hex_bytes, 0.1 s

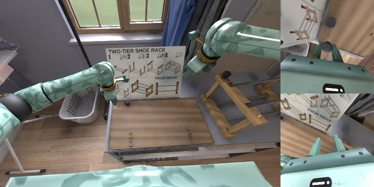R 219 346 375, -4 93 37, 74 -22 63, 42. L -141 515 333, 2 100 2, 19 2 -98, 30. Base. Camera 594, 0 81 59, 100 0 0

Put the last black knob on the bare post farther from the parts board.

8A06DA8BA83D7B47E89D770378271282D84B592FED800800800
